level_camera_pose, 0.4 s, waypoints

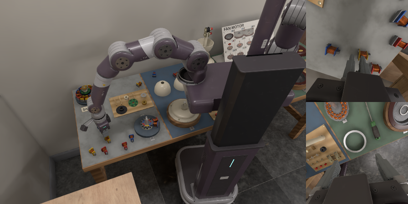R 660 719 953, 0 100 0, 100 0 8, 94. L -280 911 633, 0 100 0, 57 0 -82, 15. Base. Camera 967, -2 73 68, 100 3 0
R665680488500600500600500508094 L430728408500600500557500418015 B500500500

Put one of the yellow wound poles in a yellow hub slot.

L431732407500600500562500421015
